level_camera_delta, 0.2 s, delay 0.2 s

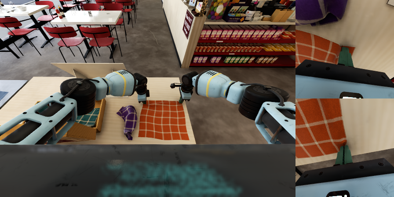R 235 610 460, -1 100 0, 1 0 100, 2. L -22 609 449, 13 99 2, 0 -2 100, 0. Base. Head 0 52. Camera 624, 0 78 62, 100 0 0

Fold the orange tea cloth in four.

R501502500500500500500 L499502484499500502501 E499500
